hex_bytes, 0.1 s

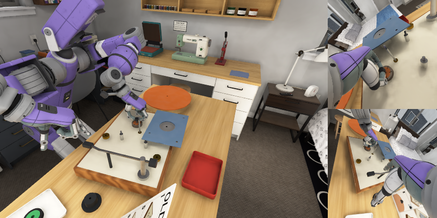R -265 355 352, 0 100 1, 86 0 51, 70, tips 15 -12 123, 15 102 125, 6 44 74, -10 40 66. L -104 483 608, 0 100 0, -99 0 17, 4, tips 17 -32 107, 18 -59 108, 6 -44 66, -10 -41 58. Base. Camera 1423, 2 56 83, 100 -3 0

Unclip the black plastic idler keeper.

80080080080080080044E8008008008008008008008008008008008007FF8007E4800800800FFF800800800800800800800800800800800800800800800
